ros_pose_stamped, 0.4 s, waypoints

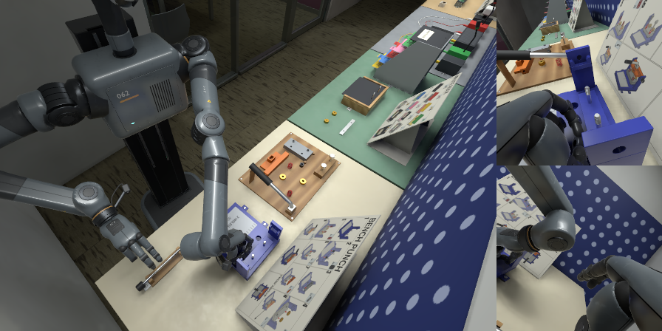R 480 -244 140, 49 8 -87, 86 13 50, 96, tips 17 -13 122, 29 106 123, 6 107 125, -13 40 67. L 635 -8 21, 39 8 -92, 30 -95 4, 4, tips 17 -31 107, 25 -59 109, 6 -44 68, -13 -41 60. Base. Camera 821 -183 874, -44 40 -80, 64 77 4
right_pose: {position: {x: 0.4796, y: -0.2443, z: 0.1396}, orientation: {x: 0.631, y: 0.732, z: 0.195, w: 0.166}}
right_gripper: {position: 0.0960}
right_thumb: {thumb_x: 0.0168, thumb_y: -0.0130, thumb_z: 0.1218}
right_index: {index_x: 0.0291, index_y: 0.1060, index_z: 0.1235}
right_middle: {middle_x: 0.0056, middle_y: 0.1070, middle_z: 0.1246}
right_ring: {ring_x: -0.0131, ring_y: 0.0400, ring_z: 0.0669}
left_pose: {position: {x: 0.6353, y: -0.0079, z: 0.0213}, orientation: {x: -0.968, y: -0.151, z: -0.201, w: 0.009}}
left_gripper: {position: 0.0042}
left_thumb: {thumb_x: 0.0173, thumb_y: -0.0307, thumb_z: 0.1072}
left_index: {index_x: 0.0250, index_y: -0.0587, index_z: 0.1092}
left_middle: {middle_x: 0.0056, middle_y: -0.0441, middle_z: 0.0675}
left_ring: {ring_x: -0.0133, ring_y: -0.0406, ring_z: 0.0598}
base: {forward: 0.0000, left: 0.0000, turn_left: 0.000}

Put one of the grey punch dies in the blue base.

right_pose: {position: {x: 0.4793, y: -0.2446, z: 0.1394}, orientation: {x: 0.631, y: 0.732, z: 0.195, w: 0.166}}
right_thumb: {thumb_x: 0.0168, thumb_y: -0.0127, thumb_z: 0.1219}
right_index: {index_x: 0.0291, index_y: 0.1059, index_z: 0.1235}
right_ring: {ring_x: -0.0130, ring_y: 0.0401, ring_z: 0.0672}
left_pose: {position: {x: 0.6344, y: -0.0075, z: 0.0302}, orientation: {x: -0.968, y: -0.152, z: -0.202, w: 0.009}}
left_gripper: {position: 0.0006}
left_thumb: {thumb_x: 0.0178, thumb_y: -0.0330, thumb_z: 0.1066}
left_index: {index_x: 0.0252, index_y: -0.0559, index_z: 0.1073}
left_ring: {ring_x: -0.0133, ring_y: -0.0416, ring_z: 0.0608}
